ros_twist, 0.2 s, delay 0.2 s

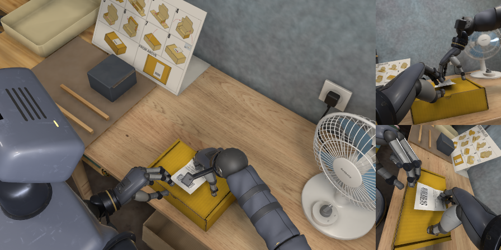R 453 -62 89, -3 -7 -100, 45 89 -8, 82, tips 15 -1 125, 21 95 125, 4 98 125, -12 95 122, -28 95 107. L 357 -2 105, 67 -49 -55, -69 -14 -71, 16, tips 15 -31 124, 24 -62 125, 6 -62 125, -10 -40 66, -21 -39 60. Base. Camera -30 -393 1116, 46 38 -80, 64 -77 1

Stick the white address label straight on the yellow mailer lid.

right_twist: {linear: {x: -0.090, y: 0.003, z: 0.029}, angular: {x: 0.00, y: 0.00, z: 0.00}}
right_gripper: {position: 0.085}
right_thumb: {thumb_x: 0.000, thumb_y: 0.000, thumb_z: 0.000}
right_index: {index_x: 0.000, index_y: 0.000, index_z: 0.000}
right_middle: {middle_x: 0.003, middle_y: -0.008, middle_z: 0.000}
right_ring: {ring_x: 0.000, ring_y: 0.000, ring_z: 0.000}
right_little: {little_x: 0.000, little_y: 0.000, little_z: 0.000}
left_twist: {linear: {x: 0.002, y: 0.213, z: 0.066}, angular: {x: 0.00, y: 0.00, z: 0.00}}
left_gripper: {position: 0.017}
left_thumb: {thumb_x: 0.000, thumb_y: 0.000, thumb_z: 0.000}
left_index: {index_x: 0.000, index_y: 0.000, index_z: 0.000}
left_middle: {middle_x: 0.000, middle_y: 0.000, middle_z: 0.000}
left_ring: {ring_x: 0.000, ring_y: 0.000, ring_z: 0.000}
left_little: {little_x: 0.000, little_y: 0.000, little_z: 0.000}
cmd_vel: {linear: {x: 0.000, y: 0.000}, angular: {z: 0.00}}
